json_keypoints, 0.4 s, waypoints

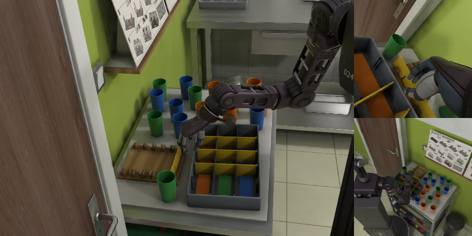R 447 -297 97, 13 -2 -99, 98 -12 13, 17, tips 12 25 104, 20 54 105, 5 54 105, -9 34 56, -18 33 49. Base. Camera 853 618 934, -30 -76 -58, -91 42 -7
{"arm": {"points": [431.8, -294.8, 216.4, 429.0, -294.4, 95.0, 465.0, -298.9, 99.7], "thumb": [12.3, 24.7, 104.0], "index": [19.8, 53.8, 105.3], "middle": [4.8, 53.9, 105.1], "ring": [-8.5, 33.8, 55.6], "little": [-18.4, 33.4, 49.3]}, "base": [0.0, 0.0, 0.000]}

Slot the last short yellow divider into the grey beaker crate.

{"arm": {"points": [469.7, -321.0, 217.0, 467.2, -319.1, 95.6, 497.2, -340.2, 100.3], "thumb": [12.2, 24.3, 104.2], "index": [19.6, 54.5, 105.5], "middle": [4.8, 53.8, 105.1], "ring": [-8.7, 33.1, 54.9], "little": [-18.1, 33.4, 48.8]}, "base": [-0.1, 0.0, 0.000]}
